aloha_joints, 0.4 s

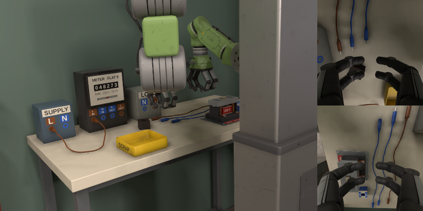R joints 9 -23 92 47 114 154 102, 470 -256 964, 0 -1 -100, 100 6 0, 23, tips 18 -20 130, 18 19 131, -18 19 131, -18 -20 131. L joints -34 9 56 47 120 147 154, 486 -68 923, 0 0 -100, -100 0 0, 23, tips 19 20 131, 18 -20 131, -18 -20 131, -18 20 131. Torso joints 714. Base. Camera -497 605 1218, 81 -54 -23, -57 -82 -6
[-0.593, 0.151, 0.975, 0.826, 2.096, 2.568, 2.691, 0.19, 0.019, 0.020, 0.131, 0.018, -0.020, 0.131, -0.018, -0.020, 0.131, -0.018, 0.020, 0.131, 0.157, -0.409, 1.598, 0.822, 1.997, 2.684, 1.781, 0.18, 0.018, -0.020, 0.130, 0.018, 0.019, 0.131, -0.018, 0.019, 0.131, -0.018, -0.020, 0.131, 0.714, 0.000, 0.000, 0.000]

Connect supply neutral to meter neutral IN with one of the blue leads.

[-0.589, 0.140, 0.985, 0.832, 2.095, 2.572, 2.684, 0.19, 0.019, 0.019, 0.131, 0.018, -0.020, 0.131, -0.018, -0.020, 0.131, -0.018, 0.020, 0.131, 0.149, -0.414, 1.603, 0.824, 1.992, 2.687, 1.785, 0.18, 0.018, -0.020, 0.130, 0.018, 0.019, 0.131, -0.018, 0.019, 0.131, -0.018, -0.020, 0.131, 0.714, 0.011, -0.073, 0.000]
